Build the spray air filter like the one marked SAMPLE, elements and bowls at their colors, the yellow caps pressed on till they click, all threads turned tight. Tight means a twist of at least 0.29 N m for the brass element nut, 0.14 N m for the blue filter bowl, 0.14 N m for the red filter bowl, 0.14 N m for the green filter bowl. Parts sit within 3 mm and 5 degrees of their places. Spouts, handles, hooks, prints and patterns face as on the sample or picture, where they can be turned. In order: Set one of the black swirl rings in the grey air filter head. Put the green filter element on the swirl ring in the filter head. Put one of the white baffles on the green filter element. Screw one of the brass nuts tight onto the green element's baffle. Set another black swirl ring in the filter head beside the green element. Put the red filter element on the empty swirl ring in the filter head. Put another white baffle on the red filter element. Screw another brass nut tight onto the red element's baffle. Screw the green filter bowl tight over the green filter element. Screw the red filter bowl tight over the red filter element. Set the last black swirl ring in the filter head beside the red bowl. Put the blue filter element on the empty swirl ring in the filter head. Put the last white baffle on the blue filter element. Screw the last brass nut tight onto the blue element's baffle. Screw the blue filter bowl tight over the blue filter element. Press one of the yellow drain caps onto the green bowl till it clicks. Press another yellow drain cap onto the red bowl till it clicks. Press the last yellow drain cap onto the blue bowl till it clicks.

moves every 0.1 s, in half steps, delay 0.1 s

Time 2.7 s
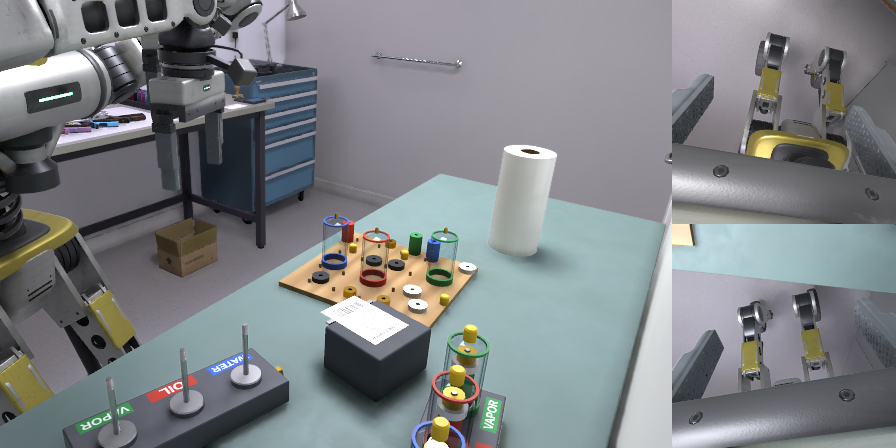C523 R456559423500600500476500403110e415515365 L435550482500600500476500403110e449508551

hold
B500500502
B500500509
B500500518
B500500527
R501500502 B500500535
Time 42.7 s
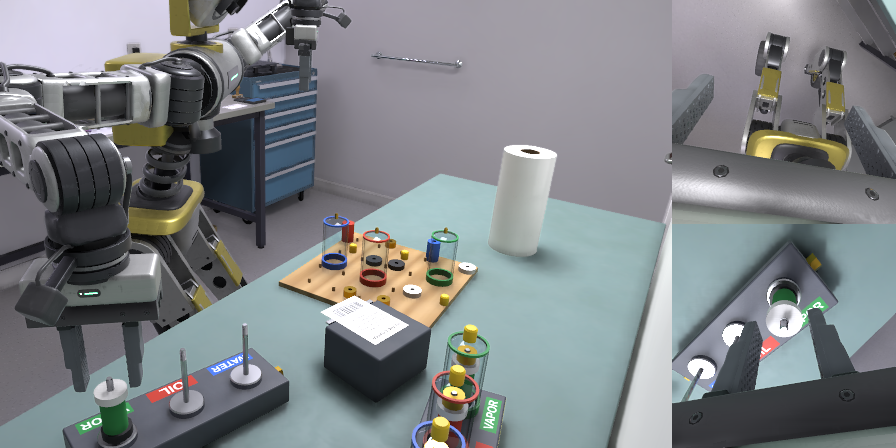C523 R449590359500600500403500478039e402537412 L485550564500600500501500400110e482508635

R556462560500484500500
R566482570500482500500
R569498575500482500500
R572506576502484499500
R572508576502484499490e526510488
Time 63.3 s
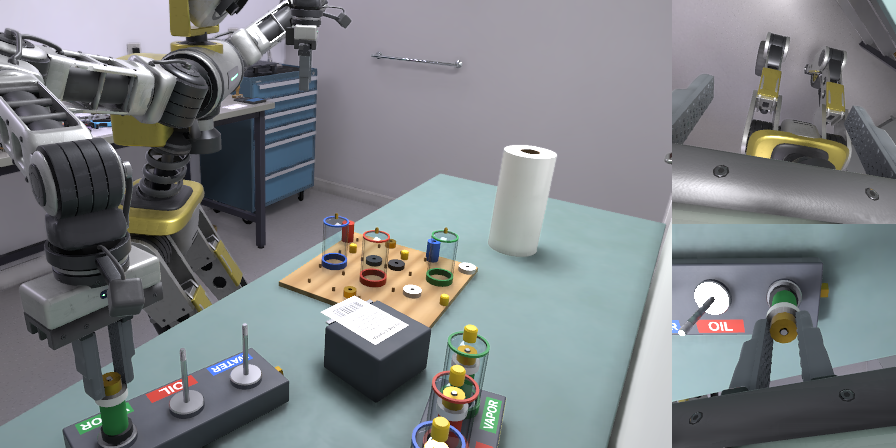C523 R448594358500600500440500420030e404527413 L485550564500600500501500400110e482508635

hold
R500500500500476500500e497508499
R500500500500436500500
R500500500500408500500
R500500500500398500500e497512499
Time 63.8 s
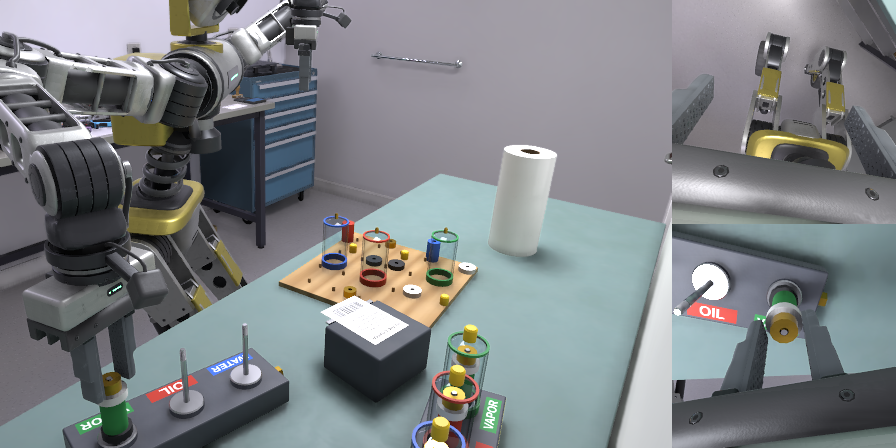C523 R449594358500600500478500402030e403528413 L485550564500600500501500400110e482508635

R500500500500396500500
R500500500500396500500
R500500500500398500500e499510498
R500500500500398500500
R500500500500396500500
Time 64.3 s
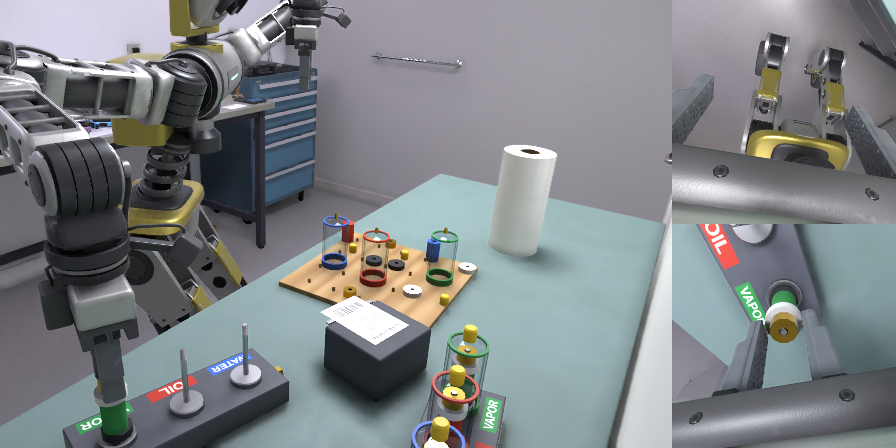C523 R448594358500600500569500428030e403531413 L485550564500600500501500400110e482508635

R500500500500396500500e496510501
R500500500500398500500
R500500500500398500500
R500500500500396500500
R500500500499396498500e494510502
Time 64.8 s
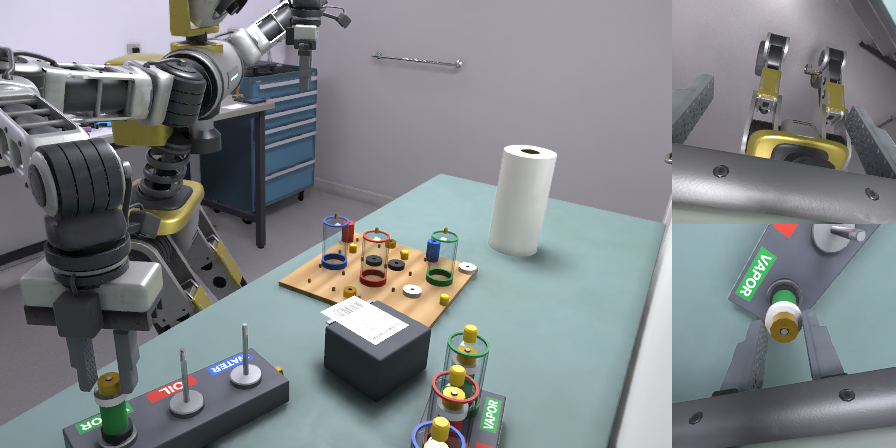C523 R448594358500600500598500518030e403532413 L485550564500600500501500400110e482508635

R500500500499398498500
R500500500500398500500
R500500500500396500500e498510501
R500500500500396500500
R500500500500398500500
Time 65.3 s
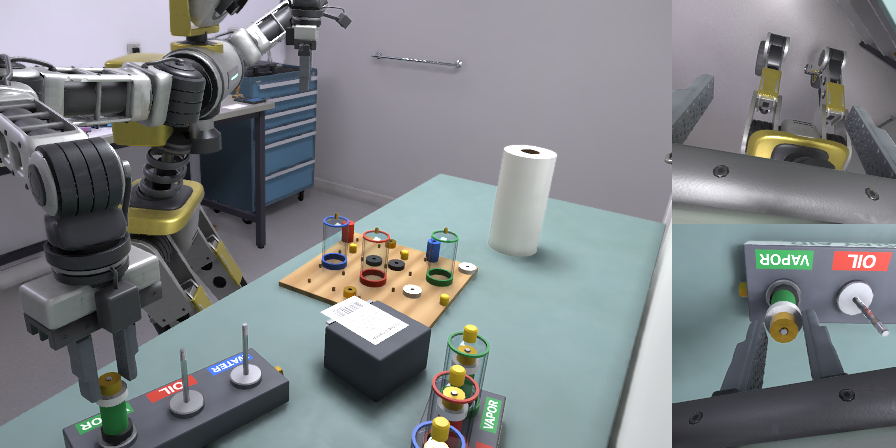C523 R448594358500600500540500592030e402535413 L485550564500600500501500400110e482508635

R500500500500398500500
R500500500500398500500e498508501
R500500500500396500500
R500500500500396500500
R500500500500398500500
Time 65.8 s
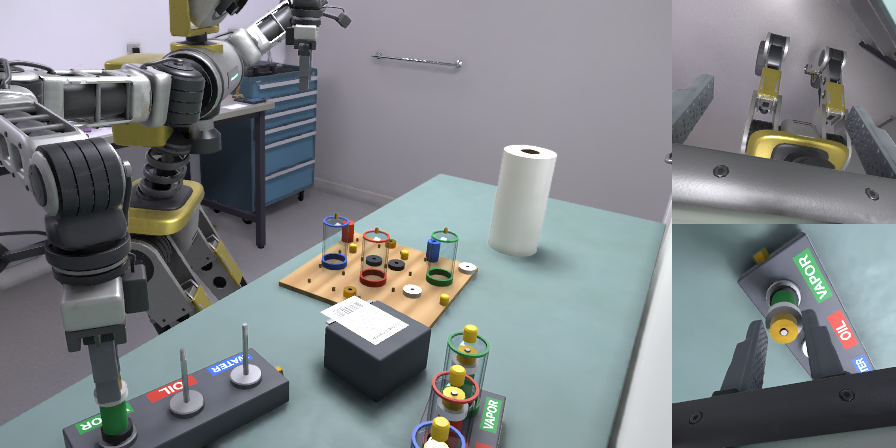C523 R448594358500600500446500584030e402535412 L485550564500600500501500400110e482508635

R500500500499398498500e496506501
R500500500500396500500
R500500500500396500500e498508501
R500500500500398500500
R500500500500398500500
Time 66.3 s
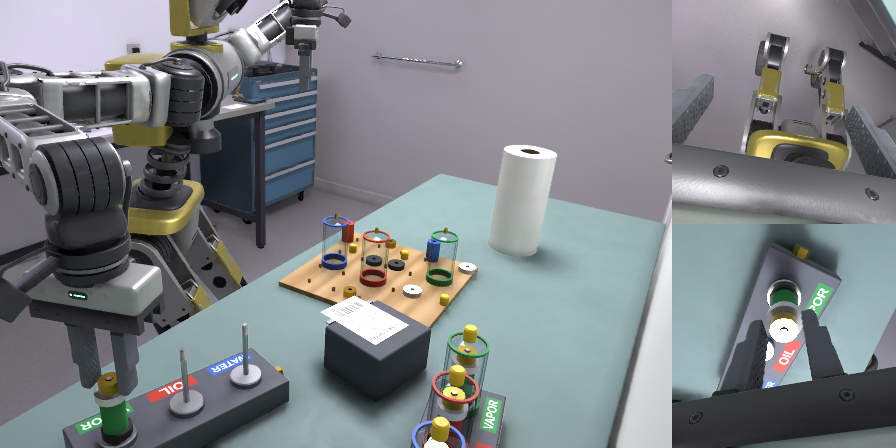C523 R448594358500600500400500502030e401537413 L485550564500600500501500400110e482507635

R500500500500398500500e500504500
R500500500500420500500
R500500500500462500500
hold
hold
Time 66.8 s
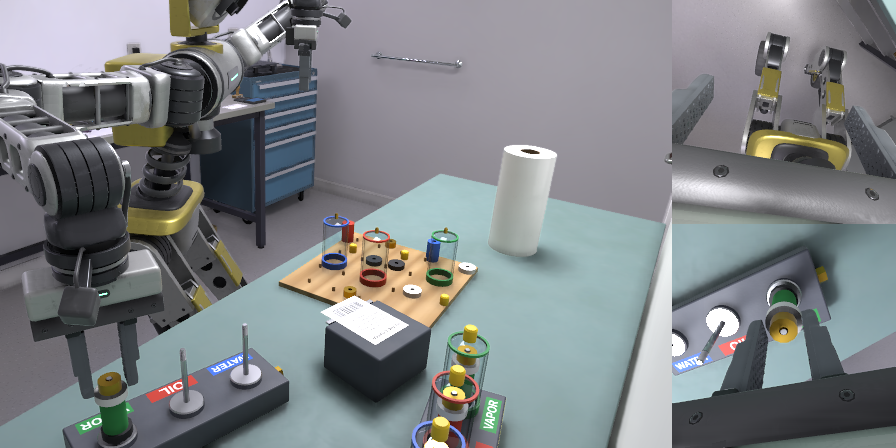C523 R448594358500600500414500449030e401537413 L485550564500600500501500400110e482508635

R500500500500500500470
hold
hold
hold
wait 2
R500500500500546500500
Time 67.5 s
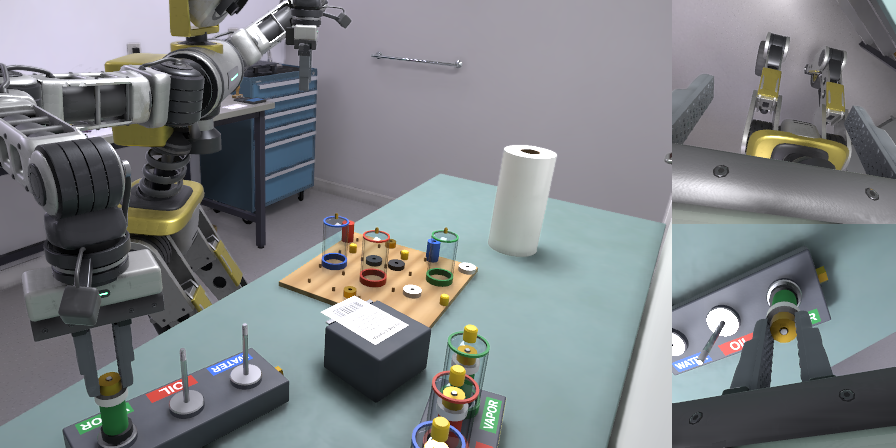C523 R448594358500600500414500448020e401537413 L485550564500600500501500400110e482508635

R500500500500592500500e500498500
R500500500500606500500
R500500500500608500500e500498500
R500500500500608500500
R500500500500608500500e503500497
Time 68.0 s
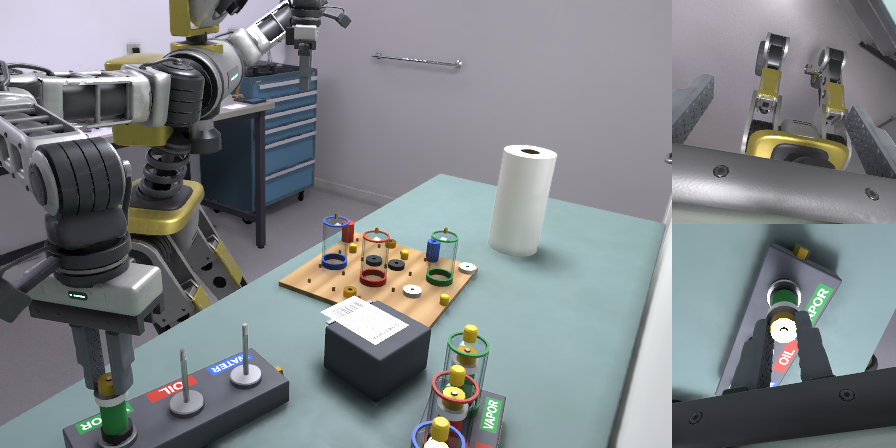C523 R448594358500600500408500540020e402536413 L485550564500600500501500400110e482508635

R500500500500608500500
R500500500500608500500
R500500500502608499500e502496499
R500500500502608499500
R500500500500608500500e500498500
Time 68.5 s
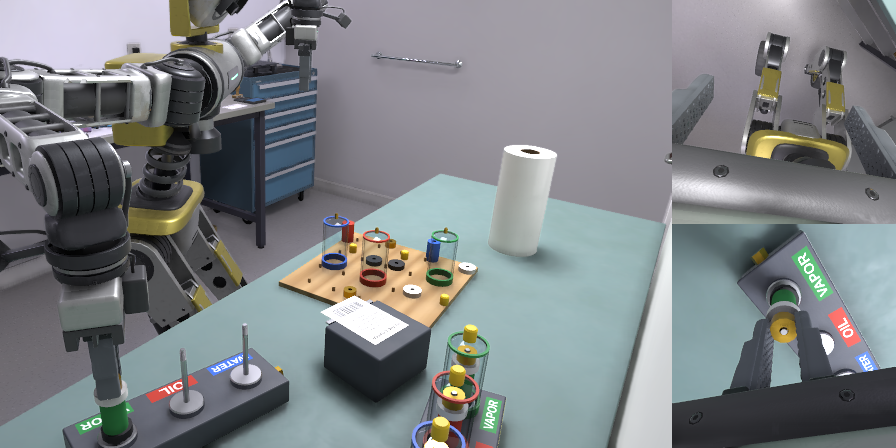C523 R449594358500600500487500599020e402535413 L485550564500600500501500400110e482508635

R500500500501608502500
R500500500501608502500
R500500500500608500500e500498500
R500500500500608500500
R500500500500608500500
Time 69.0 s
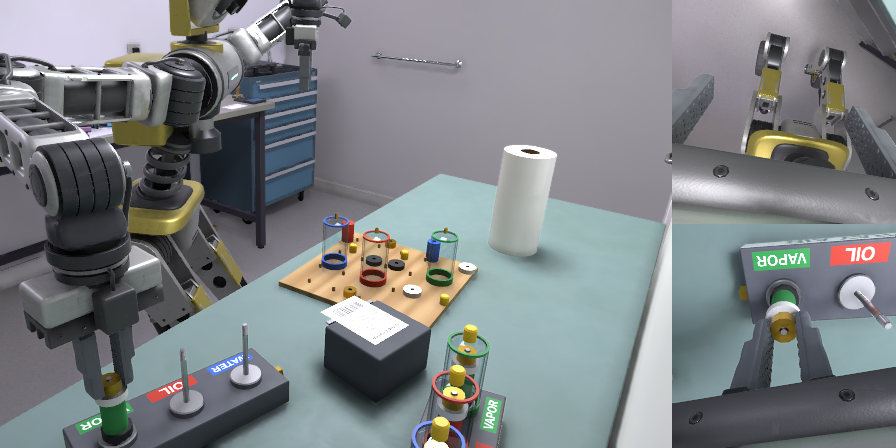C523 R449594358500600500578500562020e402534413 L485550564500600500501500400110e482507635

R500500500500608500500e502496499
R500500500500608500500
R500500500500608500500
R500500500500608500500e502494499
R500500500500608500500
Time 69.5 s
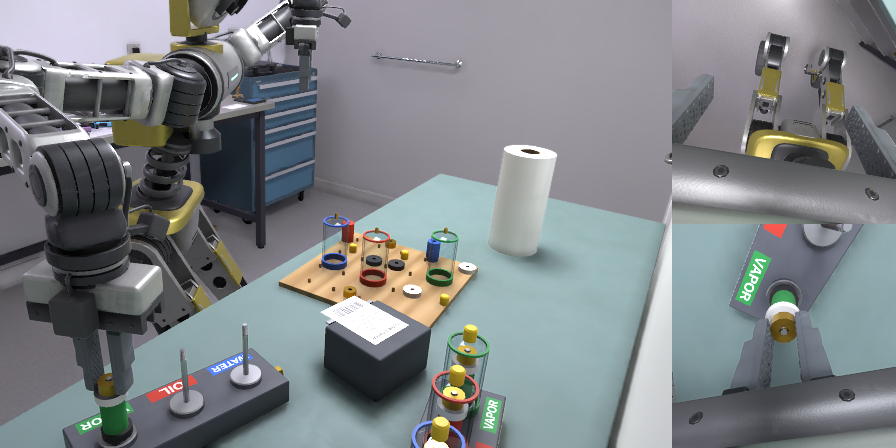C523 R448594358500600500594500465020e402532413 L485550564500600500501500400110e482508635

R500500500500608500500
R500500500500608500500e502496499
R500500500500608500500
R500500500500608500500
R500500500500604500500e502496499
